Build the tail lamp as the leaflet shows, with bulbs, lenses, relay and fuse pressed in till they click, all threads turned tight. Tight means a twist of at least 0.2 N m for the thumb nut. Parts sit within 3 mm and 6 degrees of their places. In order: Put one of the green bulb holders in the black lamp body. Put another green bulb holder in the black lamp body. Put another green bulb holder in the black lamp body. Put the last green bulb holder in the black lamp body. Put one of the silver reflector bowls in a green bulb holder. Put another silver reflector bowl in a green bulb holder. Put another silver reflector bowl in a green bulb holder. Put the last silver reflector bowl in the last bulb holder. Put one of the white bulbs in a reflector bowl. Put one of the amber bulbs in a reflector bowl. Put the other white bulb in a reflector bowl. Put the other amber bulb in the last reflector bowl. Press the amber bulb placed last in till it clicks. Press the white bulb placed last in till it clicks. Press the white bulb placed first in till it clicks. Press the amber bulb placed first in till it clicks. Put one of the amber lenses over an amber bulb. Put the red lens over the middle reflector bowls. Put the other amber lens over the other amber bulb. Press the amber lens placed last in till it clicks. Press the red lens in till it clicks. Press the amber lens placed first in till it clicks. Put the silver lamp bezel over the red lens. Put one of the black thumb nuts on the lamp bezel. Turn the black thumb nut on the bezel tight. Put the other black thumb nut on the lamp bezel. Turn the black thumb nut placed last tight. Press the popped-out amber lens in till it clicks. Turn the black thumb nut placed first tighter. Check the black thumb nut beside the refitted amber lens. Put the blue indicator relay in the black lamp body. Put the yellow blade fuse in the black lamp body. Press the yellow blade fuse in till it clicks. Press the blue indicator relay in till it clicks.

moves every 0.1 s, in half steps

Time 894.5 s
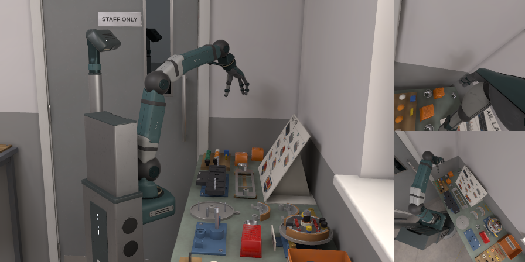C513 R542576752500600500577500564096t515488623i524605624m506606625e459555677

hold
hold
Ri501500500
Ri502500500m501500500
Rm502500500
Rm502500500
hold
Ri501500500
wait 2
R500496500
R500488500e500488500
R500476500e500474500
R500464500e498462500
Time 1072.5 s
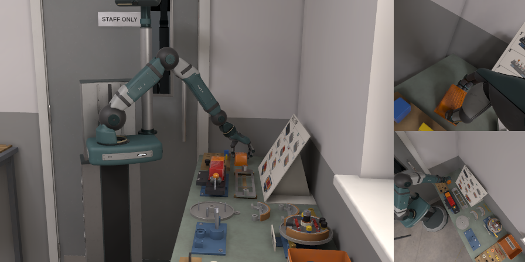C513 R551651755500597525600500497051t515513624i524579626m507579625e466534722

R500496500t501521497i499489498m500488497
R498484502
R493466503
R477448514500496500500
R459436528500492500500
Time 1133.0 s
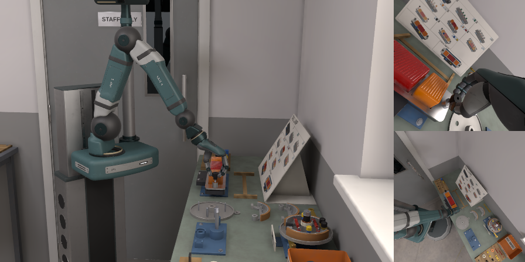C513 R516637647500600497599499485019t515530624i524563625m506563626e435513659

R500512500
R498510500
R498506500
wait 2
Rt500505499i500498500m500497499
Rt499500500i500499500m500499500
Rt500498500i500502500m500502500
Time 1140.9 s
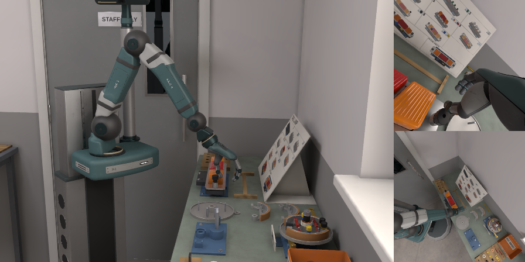C513 R525638641500600501597500477035t524528623i524577625m506577626e443516656

R460502511t486495501
R468504531500492500500t486488501
R485504542500490500500t492483501
R503504543500490502500t499481502
R520500536500490502500t506483502
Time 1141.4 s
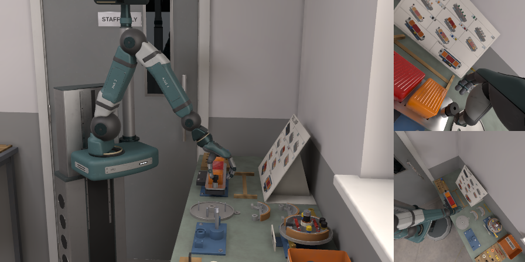C513 R521638648499600500599501484051t497511622i524577625m506577626e440515658

R539496523500494500500t513493502
R539494511t516502503
R528496503t518511502
Rt512516501
R502500498t508514500
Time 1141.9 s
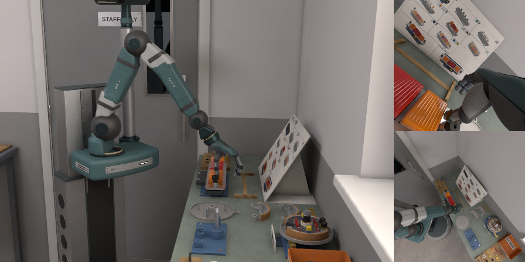C513 R527637650499600500599501486050t518512625i524577625m506577626e443516659

Rt500507500
Rt497504500
Rt496502500
R500492500t497500500
R498478500
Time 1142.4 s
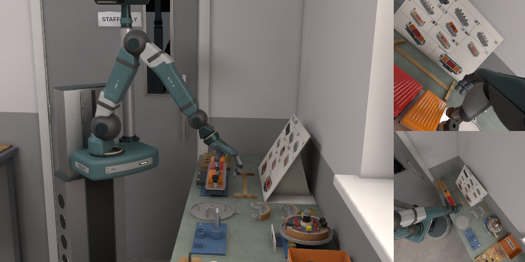C513 R527636650500600500599500485045t516517625i524577625m506577626e443516659

R498470512500498500500t499499500
R499468530500492500500
R501476557500486500500
R500490585500480500500
R499500603500476500500
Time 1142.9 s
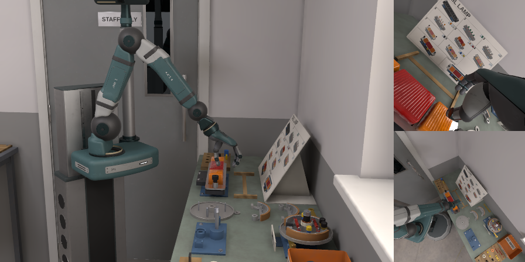C513 R527631663500600500600500497046t515517625i524577625m506577626e437514662

R498502609500474500500
R498502611500472500500
R497502613500474500500
R497504615502474500500
R497504617502474500500
